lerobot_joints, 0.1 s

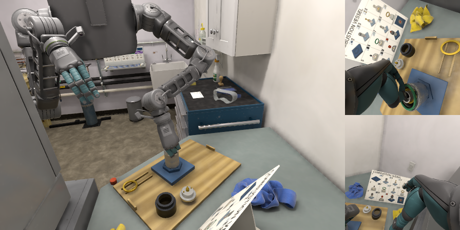R joints 15 7 -18 136 11 -100 31, 467 -90 433, 12 31 -94, 99 3 14, 96, tips 15 -12 123, 21 106 124, 4 106 125, -13 107 122. L joints 45 36 -82 101 26 -80 54, 445 143 126, -24 32 -91, -94 15 31, 0, tips 18 -40 107, 19 -50 108, 7 -45 63, -10 -43 56. Torso joints 599. Base. Camera 1035 -87 589, -84 34 -43, 41 91 -7
{"right_j1.pos": 15.5, "right_j2.pos": 7.0, "right_j3.pos": -18.3, "right_j4.pos": 135.9, "right_j5.pos": 11.1, "right_j6.pos": -99.6, "right_j7.pos": 31.1, "right_grip.pos": 100, "right_thumb_x.pos": 15.0, "right_thumb_y.pos": -12.1, "right_thumb_z.pos": 123.1, "right_index_x.pos": 21.1, "right_index_y.pos": 105.7, "right_index_z.pos": 124.2, "right_middle_x.pos": 4.0, "right_middle_y.pos": 106.3, "right_middle_z.pos": 125.3, "right_ring_x.pos": -12.5, "right_ring_y.pos": 106.7, "right_ring_z.pos": 121.6, "left_j1.pos": 44.9, "left_j2.pos": 35.9, "left_j3.pos": -81.9, "left_j4.pos": 101.4, "left_j5.pos": 26.2, "left_j6.pos": -80.2, "left_j7.pos": 54.4, "left_grip.pos": 0, "left_thumb_x.pos": 17.6, "left_thumb_y.pos": -40.5, "left_thumb_z.pos": 106.6, "left_index_x.pos": 19.2, "left_index_y.pos": -50.5, "left_index_z.pos": 108.2, "left_middle_x.pos": 6.5, "left_middle_y.pos": -44.9, "left_middle_z.pos": 63.1, "left_ring_x.pos": -9.9, "left_ring_y.pos": -43.1, "left_ring_z.pos": 55.5, "t1.pos": 599.2, "forward.pos": 0.0, "left.pos": 0.0, "turn_left.pos": 0.0}

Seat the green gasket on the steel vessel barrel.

{"right_j1.pos": 15.5, "right_j2.pos": 7.0, "right_j3.pos": -18.3, "right_j4.pos": 135.9, "right_j5.pos": 11.1, "right_j6.pos": -99.5, "right_j7.pos": 31.1, "right_grip.pos": 100, "right_thumb_x.pos": 14.9, "right_thumb_y.pos": -12.0, "right_thumb_z.pos": 123.1, "right_index_x.pos": 21.1, "right_index_y.pos": 105.6, "right_index_z.pos": 124.3, "right_middle_x.pos": 3.9, "right_middle_y.pos": 106.3, "right_middle_z.pos": 125.3, "right_ring_x.pos": -12.6, "right_ring_y.pos": 106.7, "right_ring_z.pos": 121.6, "left_j1.pos": 45.0, "left_j2.pos": 36.0, "left_j3.pos": -81.9, "left_j4.pos": 101.4, "left_j5.pos": 26.3, "left_j6.pos": -80.1, "left_j7.pos": 54.3, "left_grip.pos": 0, "left_thumb_x.pos": 19.6, "left_thumb_y.pos": -56.2, "left_thumb_z.pos": 96.6, "left_index_x.pos": 23.1, "left_index_y.pos": -36.0, "left_index_z.pos": 97.4, "left_middle_x.pos": 6.5, "left_middle_y.pos": -44.9, "left_middle_z.pos": 63.0, "left_ring_x.pos": -9.9, "left_ring_y.pos": -43.2, "left_ring_z.pos": 55.4, "t1.pos": 599.2, "forward.pos": 0.0, "left.pos": 0.0, "turn_left.pos": 0.0}
